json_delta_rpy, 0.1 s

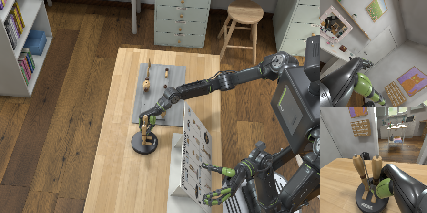R 667 -183 68, 24 66 -72, 96 -28 6, 0, tips 18 42 122, 17 53 123, 7 45 63, -10 43 56, -22 41 51. L 555 305 485, 98 -22 2, -22 -97 -9, 96, tips 15 12 123, 21 -106 124, 4 -106 125, -13 -107 122, -28 -104 102. Base. Camera 839 824 1599, -14 -60 -79, -98 20 3

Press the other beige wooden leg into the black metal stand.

{"right": {"grip": 0.01, "thumb": {"thumb_x": 0.0, "thumb_y": -2.6, "thumb_z": 0.3}, "index": {"index_x": -0.5, "index_y": 2.2, "index_z": 0.1}}}
